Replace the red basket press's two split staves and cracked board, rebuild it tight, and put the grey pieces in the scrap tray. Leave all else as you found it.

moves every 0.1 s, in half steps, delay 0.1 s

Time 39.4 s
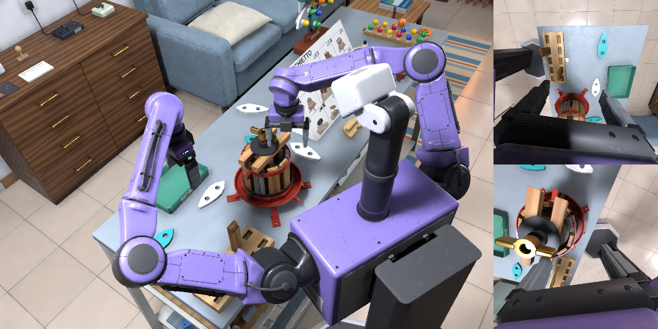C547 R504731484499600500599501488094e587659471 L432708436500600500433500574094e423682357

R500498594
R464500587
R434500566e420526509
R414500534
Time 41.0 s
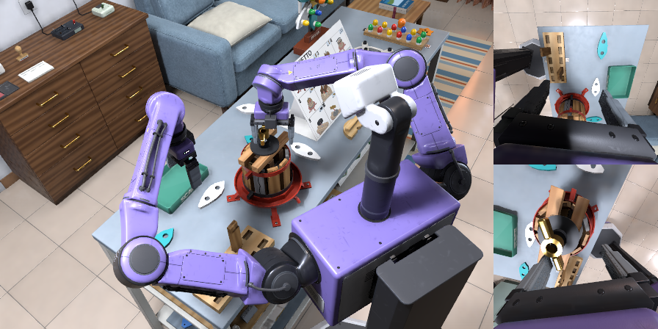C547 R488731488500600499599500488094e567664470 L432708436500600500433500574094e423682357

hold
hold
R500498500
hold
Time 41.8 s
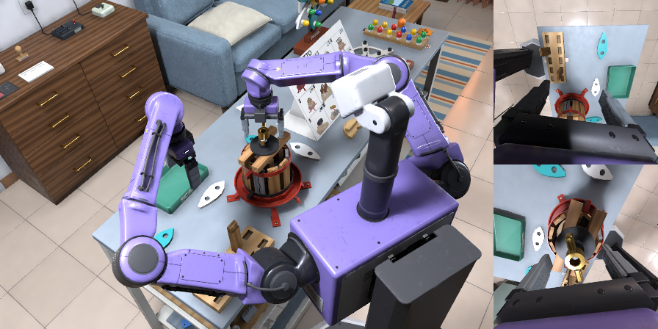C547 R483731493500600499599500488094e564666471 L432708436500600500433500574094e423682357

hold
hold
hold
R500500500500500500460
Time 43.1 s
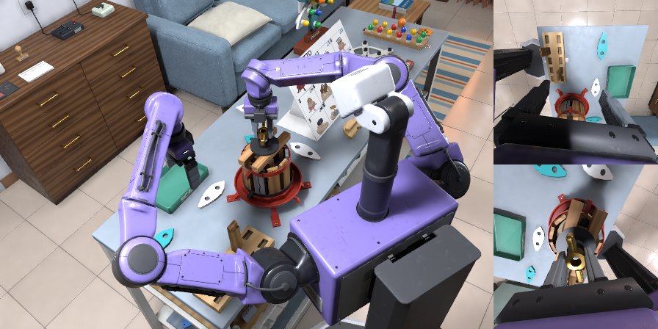C547 R483731493500600500600500491034e564667471 L432708436500600500433500574094e423682357

R504496500500386500500
R504494500500362500500
R504494500500354500500e505508512
R506494500500354500500
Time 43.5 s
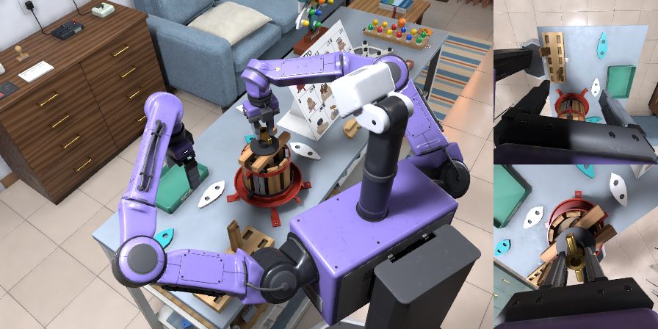C547 R483731493500600499581500558034e565669474 L432708436500600500433500574094e423682357

R506496500500354500500
R506496500500352500500
R506496502500352500500
R506496502500352500500
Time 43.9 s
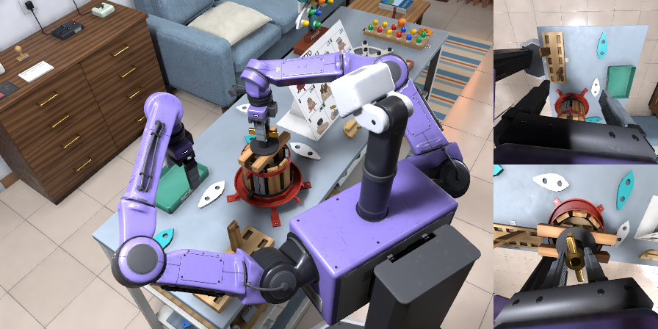C547 R483731493500600499509501600034e565670476 L432708436500600500433500574094e423682357

R506496502500352502500
R506496502500352502500e504504506
R506496502500352502500
R506496502500352500500 L504498502
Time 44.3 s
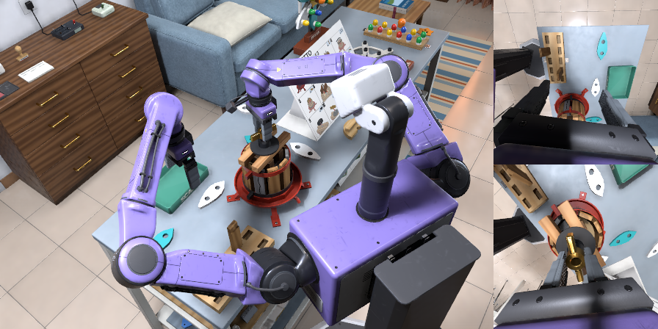C547 R483731493500600500431500572034e566672477 L432708436500600500433500574094e423682357

R506496502502352500500
R506496502500352500500
R504494502500378500500
R504490502500424500500
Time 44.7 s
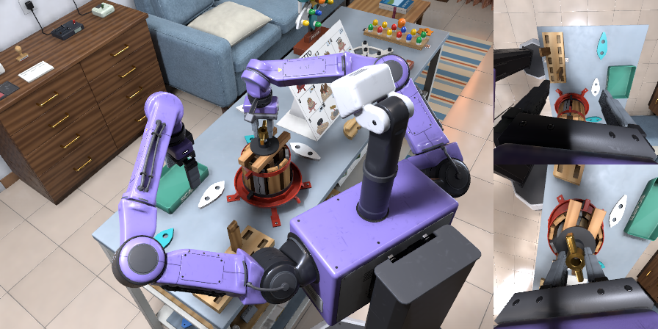C547 R483731493500600500400500497034e566673479 L432708436500600500433500574094e423682357

R504488502
hold
hold
L500500498
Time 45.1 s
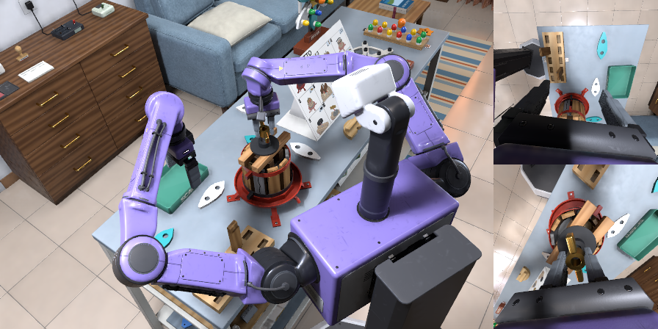C547 R484730493500600500402500483034e567673479 L432708436500600500433500574094e423682358

hold
hold
R516474505 L532514534500496500461
R539454515500498500500 L565528570500492500500
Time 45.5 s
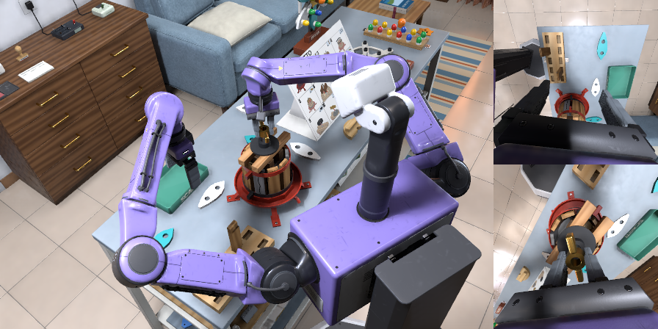C547 R483729493500600500402500483034e567673479 L432708436500600500433500574094e423682357

R576462531500496500500 L593540600500490500500e514468591
R607490545500496500500 L601542610500490500500e521470603
R628524552500494500500 L603544611500490500500e527474608
R630544552 L601544610502490500500e535478612
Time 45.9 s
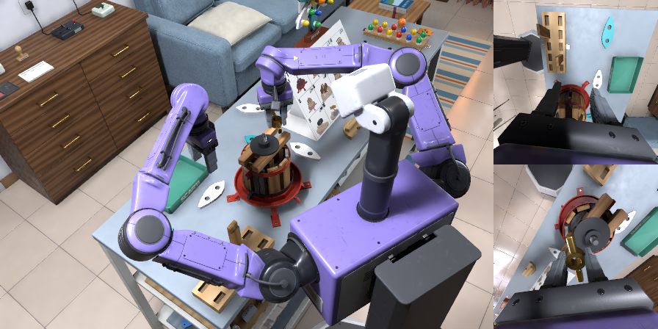C547 R496725498499600501402499481034e576670481 L446714451500600499429500570055e426677370

R623564546500494498500 L599546608502490500500e541484614
R611578541 L597544606502488498500e547490613
R592594534500496498500 L595546604502488498500e555496611
R576604529 L593546602502490500500e561502608
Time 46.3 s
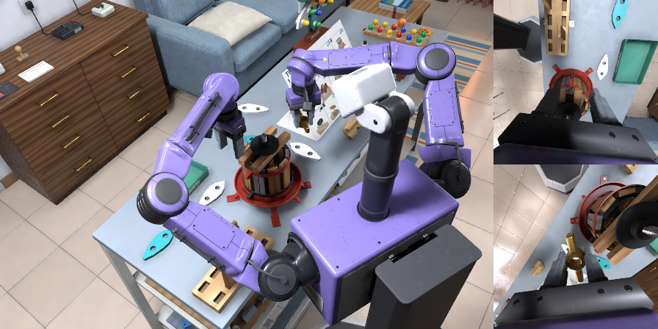C547 R516736506499600501403500478034e596673486 L462722470500600499424501566055e432674389

R558612522498498498500 L591546600504490500500e565510602
R543614515 L586548593504492500500e564518596
R529612510500498500500 L573552581504492500500
R518612507 L560558564502494498500
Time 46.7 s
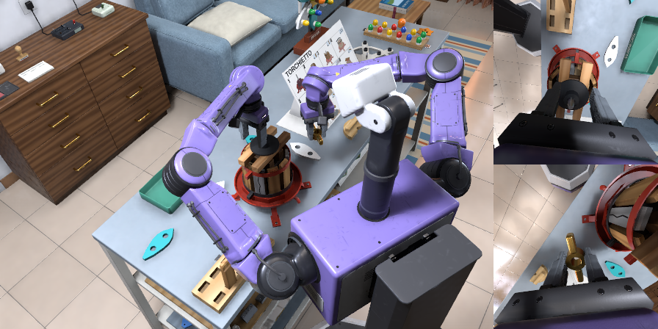C547 R526755510500600500403500477034e605680490 L477730486500600499421500561055e443675407

R510610503 L537558542
R506610500e485540521 L519554521
R502608498e479538519 L504538506502498500500
R500606498
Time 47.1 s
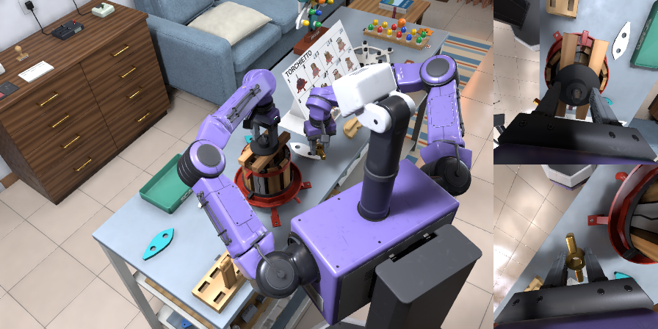C547 R528777511500600500403500476034e604689494 L484740493500600499420501559055e449679417

R500606498 L500506498
R502604500
R502590500
R500570500
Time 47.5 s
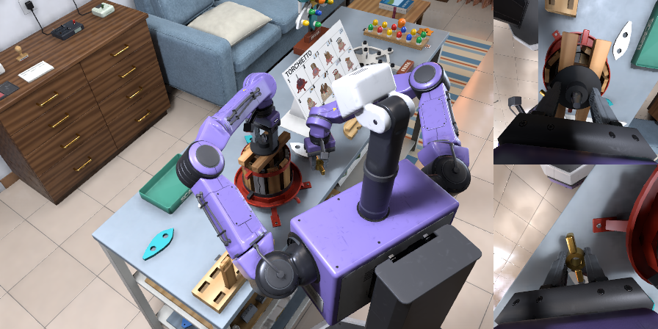C547 R528795511500600500403500476034e599697497 L484741493500600500419500559055e449679417

R498540498
hold
hold
R500500500
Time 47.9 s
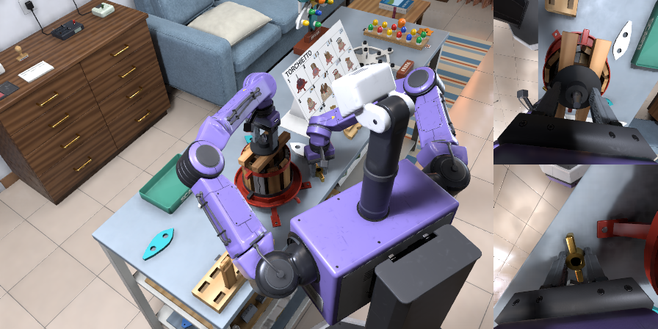C547 R528800511500600501403500476034e598700498 L484741493500600500419500559055e449679417

hold
hold
R500502500500500500514 L500500500500500500460
R500500500500500500509 L500500500500500500460
L500500500500500500460
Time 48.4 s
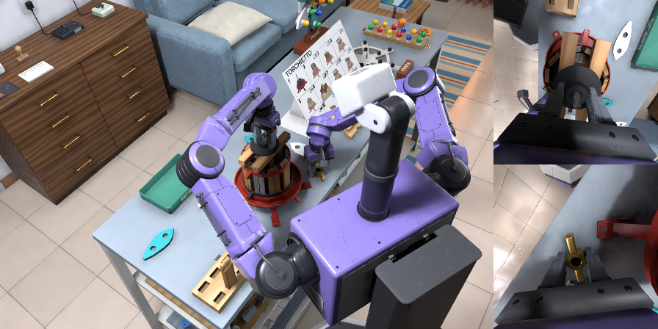C547 R528800511500600500403500476043e598700498 L484741493500600500419500559037e449679417

L500500500500500500490
R500488500 L500486500500500500490
R500464500 L500462500500500500490
R500434500500504500500 L500436500e510482493
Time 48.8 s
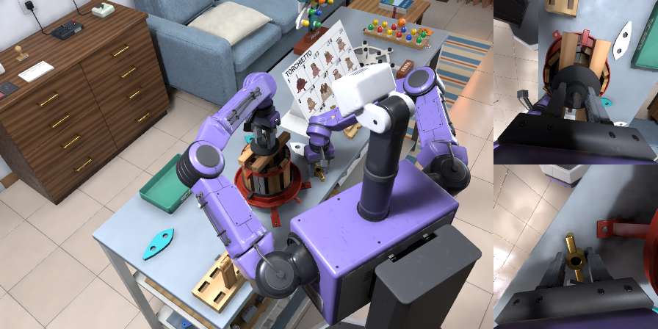C547 R528798511500600500403500476043e598699498 L483739493500600500419500559037e449679416

R502406498500512500500 L502422498
R502390498500518500500 L498408494
R500380498500524500500 L493394490
R500376500500526500500 L472398474
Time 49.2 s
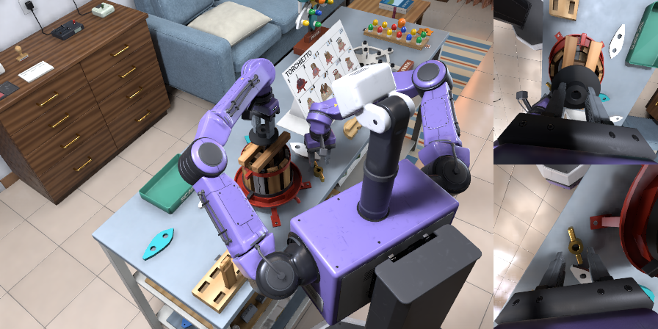C547 R528781511500600500401500484043e603691495 L483725493500600500419500559037e452674414

R498374498500528498500 L444424448e466472444
R496372496500530498500 L417472423e429490422
R488370495500532498500 L400522408e406512410
R476370496500534500500 L398564408e402530410
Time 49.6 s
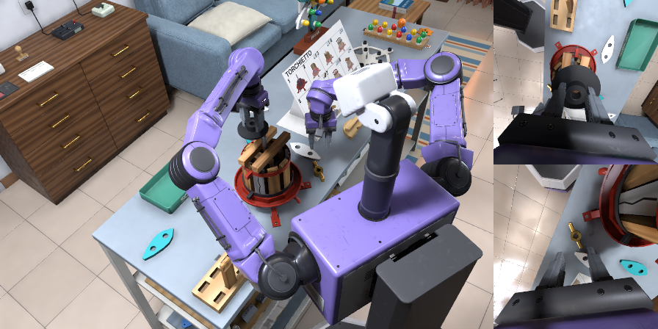C547 R528763511500600501400500499043e606685492 L474716484500600501419500559037e447670407

R462372494498536500500 L406592414e406546416
R441380492498540500500 L421608425
R415394486500542500500 L434616436
R389420481500542498500 L446620447
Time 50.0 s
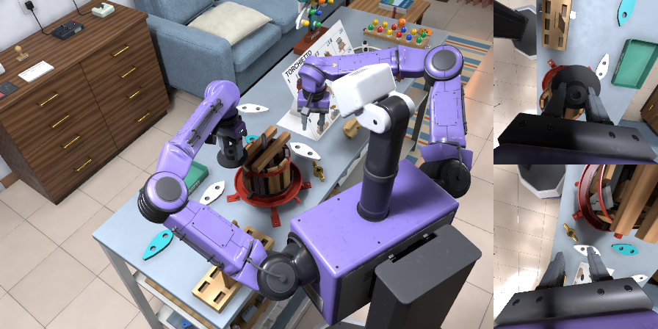C547 R521741510500600500402500521043e603676488 L459732470500600501419500559037e431677392

R366452477500540500500 L457624459e456560465
R358484477500538500500 L468624470e465560478
R358510477500536502500 L479622479e471560490
R378534480500534502500 L487620485
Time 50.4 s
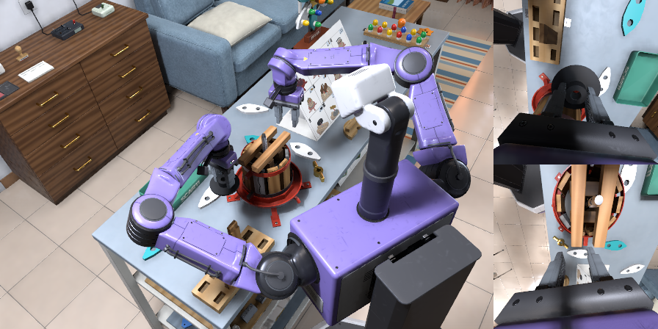C547 R499733506501600500410501543043e583673485 L451753464500600500419500559037e423687386

R407556484500532502500 L493618490
R441568492502524502500 L498616494
R472570496502514502500 L500614498e491548519
R492556501 L502614500e493552522
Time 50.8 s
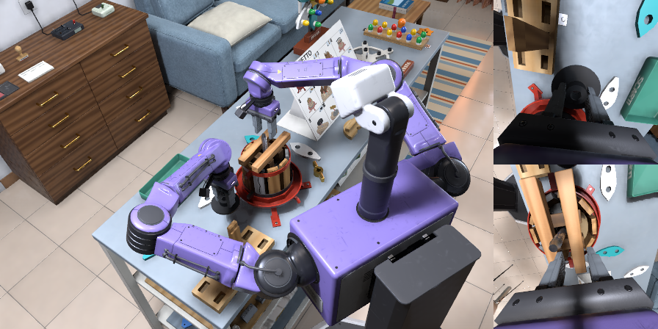C547 R483743503501600500419501559043e564680483 L450776462500600500419500559037e420697387

L502614500e496554524
L502606498e500550526
L502588498
L502560500
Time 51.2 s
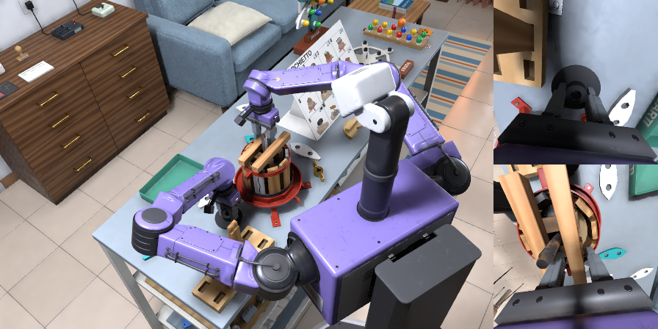C547 R483747504500600500420500559043e564682484 L450793462500600500419501559037e419704390

L502530500
hold
L500500500
hold
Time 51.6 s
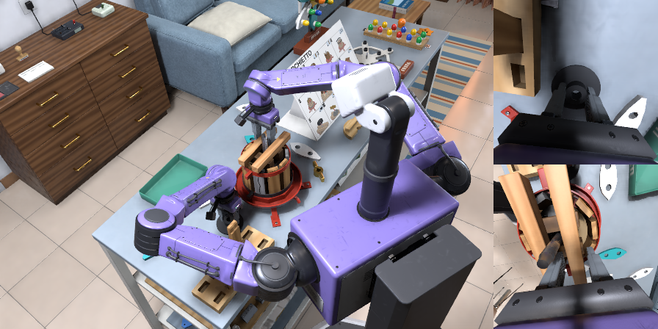C547 R483747504500600500419500559043e564682484 L450799462500600500419500559037e420708392

hold
L500498500
R500500500
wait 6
R500500500500500500460 L500500500500500500514
R500500500500500500460 L500500500500500500511
R500500500500500500469
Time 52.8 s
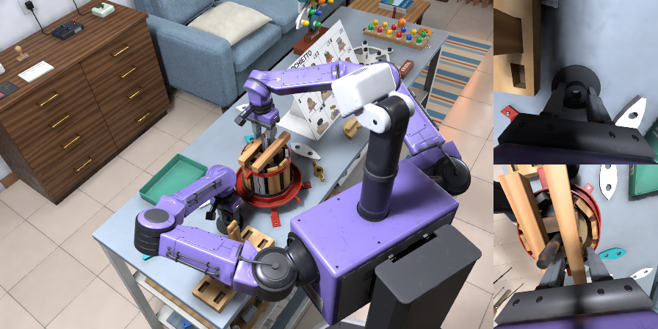C547 R483747504500600500419500559024e564682484 L450799462500600500419500559051e420707392

hold
R500492500 L500494500
R500460500500498500500 L502474500
R502422500500496500500 L502446500
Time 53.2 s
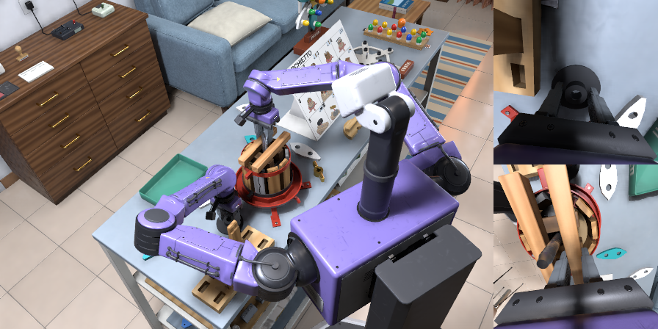C547 R483746504500600500419500559024e564681484 L450798462500600500419500559048e420707392

R504388500500494500500 L502416500
R508372501500492500500 L502394498e500454476
R521368509500488500500 L500382500e500456472
R537380522500486500500 L500378500
